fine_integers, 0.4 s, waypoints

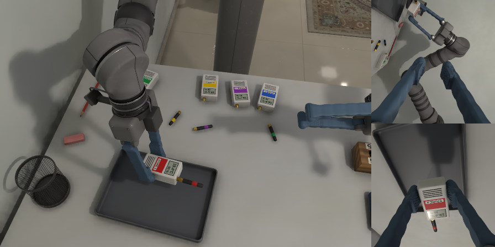R 603 -331 97, 21 10 -97, -89 43 -15, 44. L 595 -23 199, -14 -99 -1, 28 -5 96, 28. Camera 914 -290 680, -57 6 -82, 12 99 -1
60260,-33140,9741,-15655,24443,-403,4362,59533,-2275,19890,15824,1188,-3396,2819

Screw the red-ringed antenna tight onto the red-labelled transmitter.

61338,-37084,5839,-15053,26119,1101,3273,59534,-2276,19892,15818,1194,-3402,2819
